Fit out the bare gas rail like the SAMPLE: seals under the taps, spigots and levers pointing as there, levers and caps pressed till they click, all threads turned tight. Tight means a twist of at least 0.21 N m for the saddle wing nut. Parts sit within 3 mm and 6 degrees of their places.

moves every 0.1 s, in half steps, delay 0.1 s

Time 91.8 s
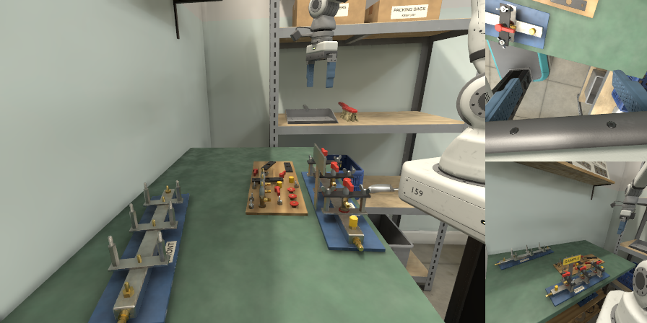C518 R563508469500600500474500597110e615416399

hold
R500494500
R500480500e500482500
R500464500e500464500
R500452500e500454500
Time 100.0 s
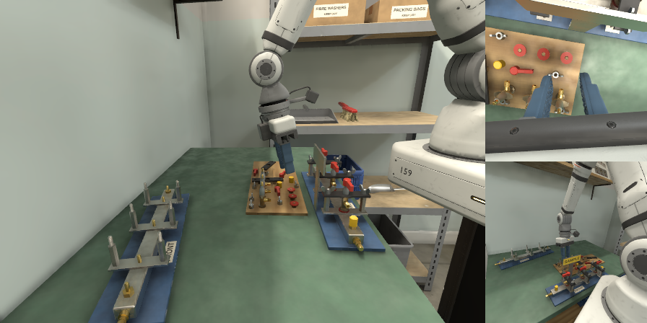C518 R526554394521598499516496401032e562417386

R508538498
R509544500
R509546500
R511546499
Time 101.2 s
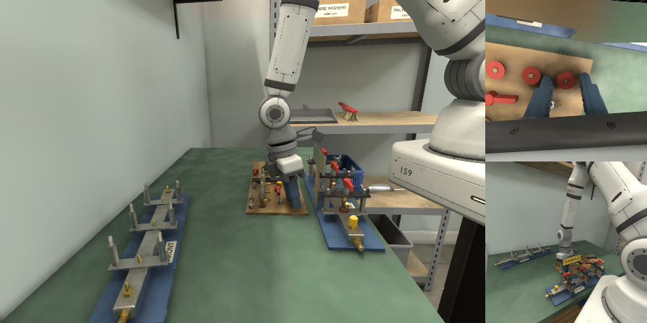C518 R530576393521598499516496401032e547430388

hold
R500500500500500500468
hold
hold
hold
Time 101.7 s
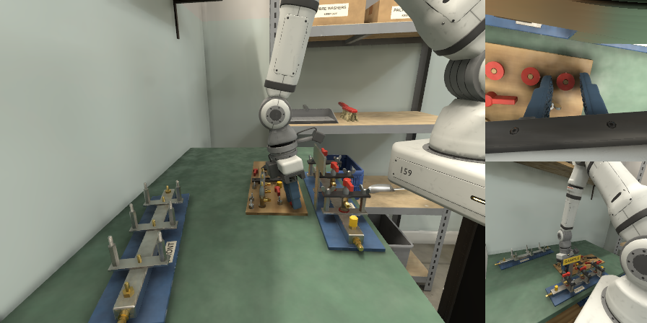C518 R530576393521598499516496401028e547430388

hold
hold
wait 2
R501484502
R501464502
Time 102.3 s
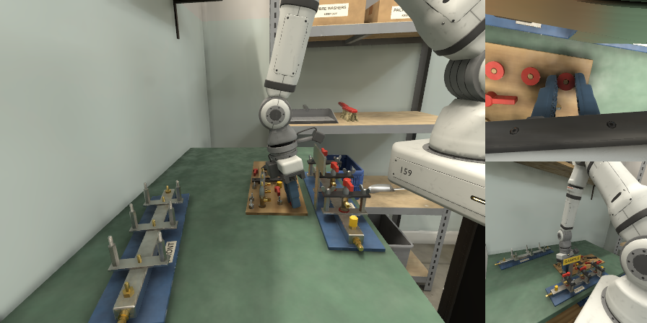C518 R530576393521598499516496401021e547430388

R502442499
R500424500500498500500
R496410497498492501500
R492406493496482500500
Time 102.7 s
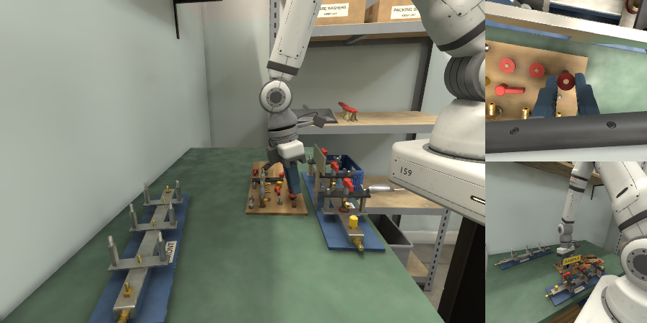C518 R530564393521598500517496401021e556422387

R474422478493462504500
R452444463488442507500
R437462453487432510500
R432472451488432511500
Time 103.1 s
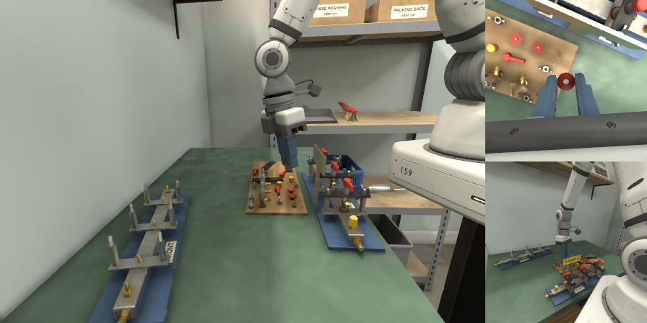C518 R525548389518598500542492410021e567413383

R431476449491432512500
R431480447491430512500
R431484447492430511500
R431488449492432511500
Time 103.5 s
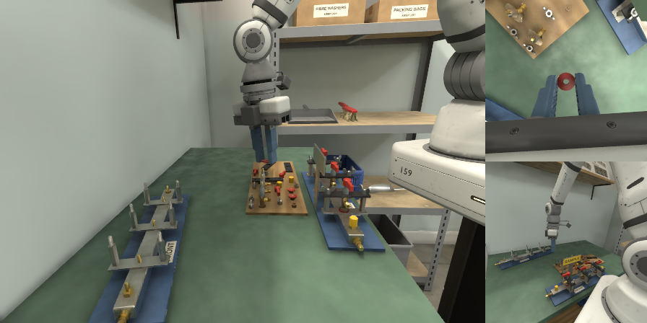C518 R510542378510600500582492443021e566414377

R430492448495432512500
R430494448496432514500
R430496448498430513500
R430498448501430513500
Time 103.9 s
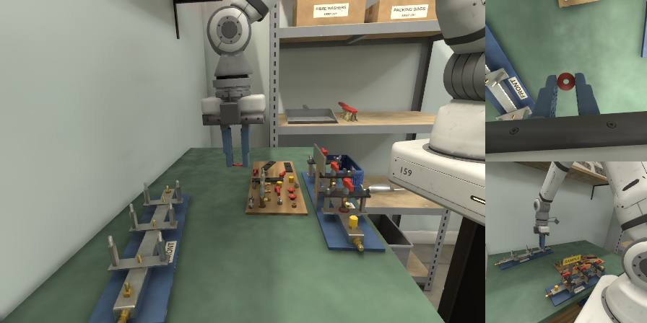C518 R495540367502600499600498491021e562417372

R429504446502432512500
R431508447502432512500
R430512448502430512500
R431516449505430513500
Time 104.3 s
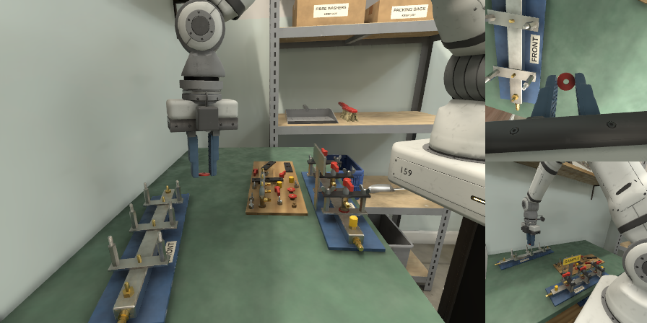C518 R480541356493600499591506541021e555423367

R433524450508432514500
R436532451510432513500
R440544454510430510500
R447554459510432510500
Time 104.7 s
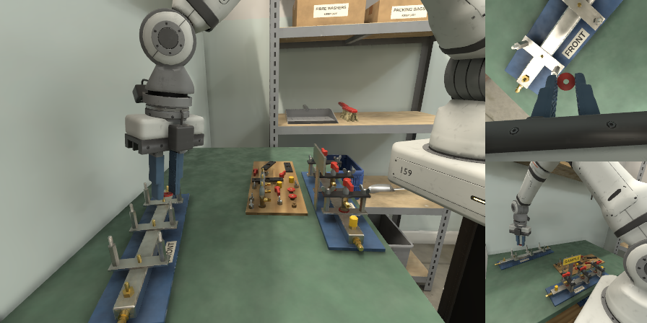C518 R465546345485599499558510581021e547431361

R460558470509438509500
R473554481508446507500
R485548490507458505500
R492540493506468503500
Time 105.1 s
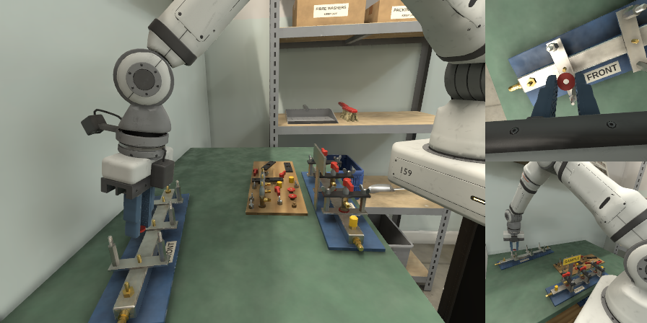C518 R456558338480598498515505599021e539442356

R498528497505478502500
R500518500504484500500
R500508500
R500502500500496500500
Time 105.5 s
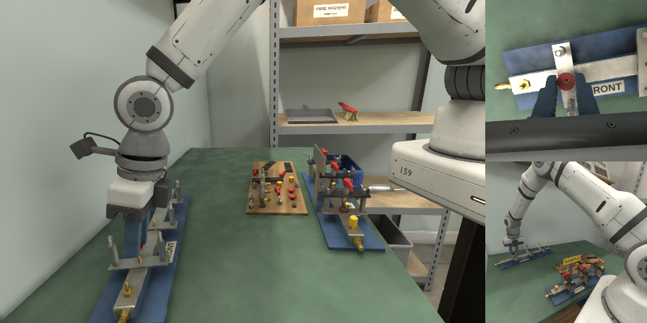C518 R455565337479598499496501600021e536446355

hold
R501500502
hold
hold
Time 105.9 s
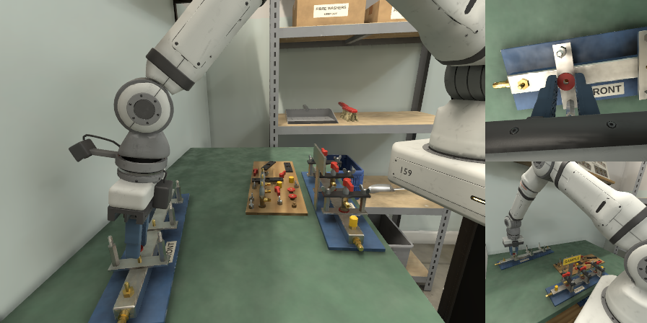C518 R455565337479598498495501600021e536447355

hold
R502502499
R503506501
R503508501
R503510501501500502500
R503510501
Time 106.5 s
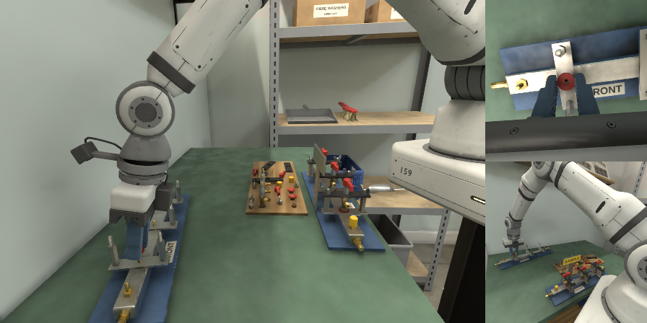C518 R455566337479598498495501600021e536447355

R502510499
R500510500
R500510500
R500508500
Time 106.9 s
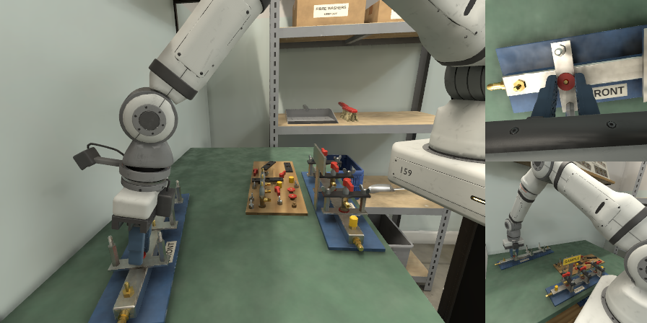C518 R456569337479598499495500600021e535448355

R500506500
R500506500
hold
hold
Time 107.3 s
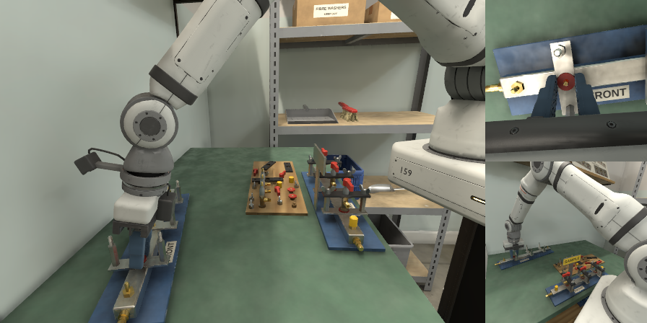C518 R456570337479598499495500600021e535449355

R501502502500500500510
R501502502500500500509
hold
hold
R500496500
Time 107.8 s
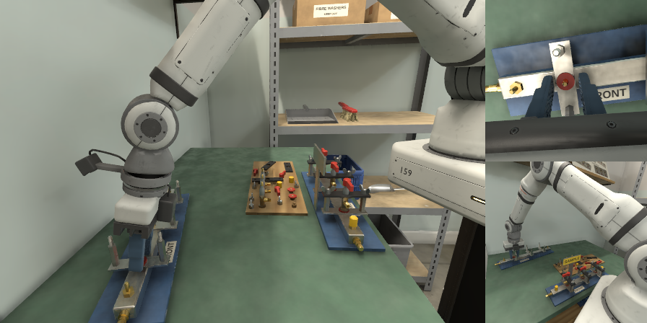C518 R456571337479598499495500600030e535449355

R500482500
R500466500
R500444500
R504428503499504498503
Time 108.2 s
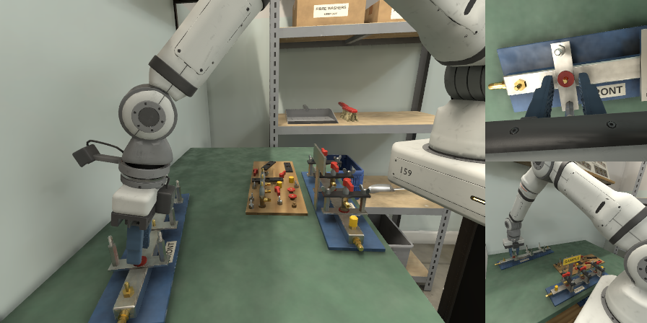C518 R455566337478598499495500600030e536447355

R514428513495524496500
R529440527490546494500
R541458541489558492500
R551474550488564491500
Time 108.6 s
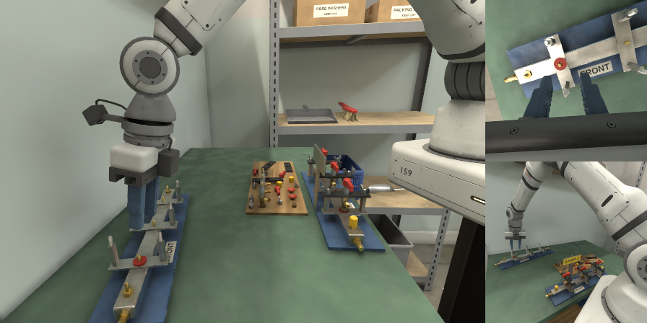C518 R460552341481598498517505598033e542438358

R554486552490568490500
R556490551490568490500
R557492553491568489500
R557492553493568488500
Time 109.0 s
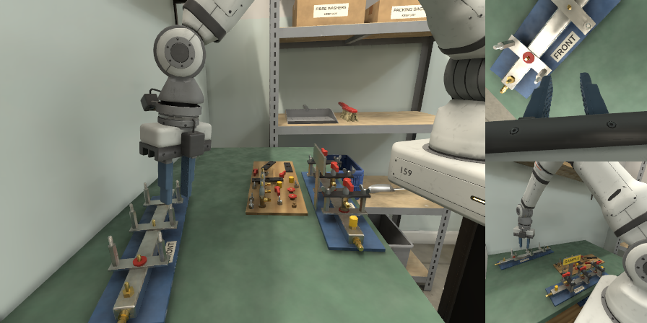C518 R471549352487599498563510577033e548430364

R555494554493568488500
R557498553494568490500
R558498555496568489500
R555498554498568488500
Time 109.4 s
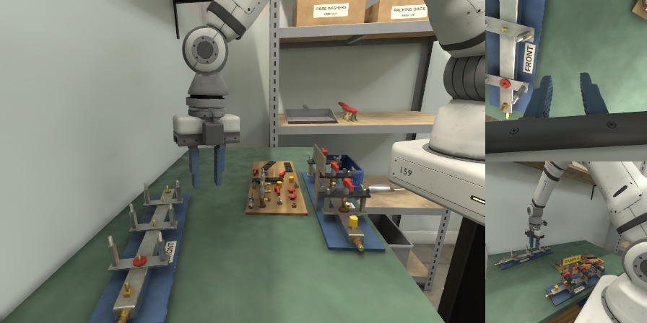C518 R483548364494600498593506536033e553424370

R555500554499568489500
R555500554500568488500
R557500553500568488500
R557502553503568489500
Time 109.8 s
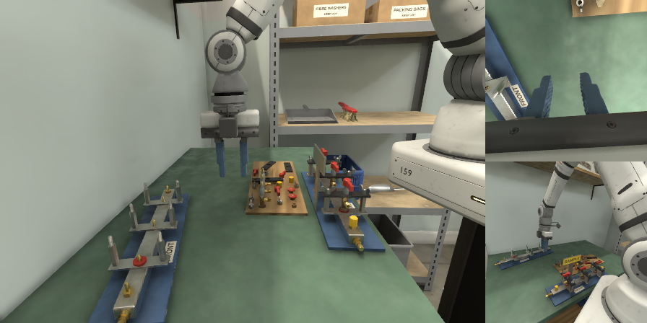C518 R495548375502600498599498486033e557420376

R557504553503568489500
R557504553505568488500
R555504554505568488500
R555506554508568489500
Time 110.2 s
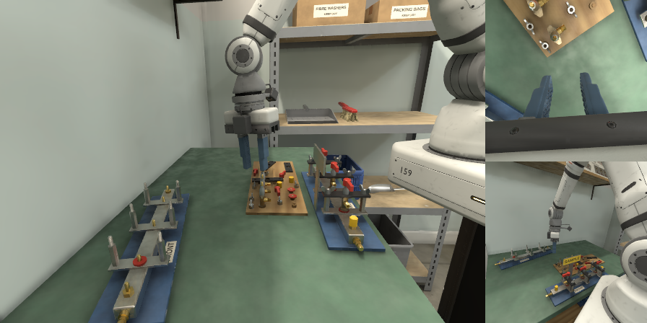C518 R508549386509600497579492440033e561418381

R554506552509568488500
R555508549509566488500
R549508546509558491500
R543510540510550492500
